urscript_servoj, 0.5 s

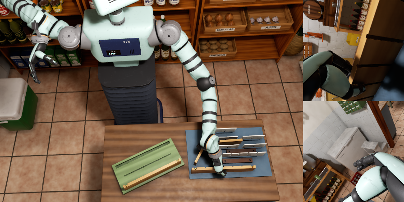R joints 63 136 -11 142 -94 62 -36, 321 -250 617, 77 60 -23, 49 -78 -38, 81, tips 13 -10 103, 18 89 104, 3 90 105. L joints 36 41 -28 58 29 -58 28, 588 474 65, 1 51 -86, -100 1 0, 10, tips 13 -26 104, 18 -48 106, 4 -49 105. Torso joints 400. Base. Camera 910 164 1487, -45 -2 -89, 4 100 -4
servoj([1.0943, 2.3691, -0.1968, 2.4755, -1.6463, 1.0788, -0.6215]) # right
rq_move(0) # right
set_thumb([0.013, -0.010, 0.103]) # right
set_index([0.018, 0.089, 0.104]) # right
set_middle([0.003, 0.090, 0.105]) # right
servoj([0.6251, 0.7187, -0.4950, 1.0103, 0.5064, -1.0129, 0.4910]) # left
rq_move(223) # left
set_thumb([0.013, -0.026, 0.104]) # left
set_index([0.018, -0.048, 0.106]) # left
set_middle([0.004, -0.049, 0.105]) # left
set_torso([0.400])
set_base([0.000, 0.000, 0.0000])

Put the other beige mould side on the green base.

servoj([1.1005, 2.3706, -0.2005, 2.4765, -1.6437, 1.0794, -0.6238]) # right
servoj([0.6206, 0.7643, -0.4516, 1.1307, 0.5823, -1.1408, 0.4947]) # left
rq_move(255) # left
set_thumb([0.014, -0.044, 0.098]) # left
set_index([0.017, -0.036, 0.101]) # left
set_middle([0.004, -0.044, 0.102]) # left
set_base([0.000, 0.000, 0.0001])
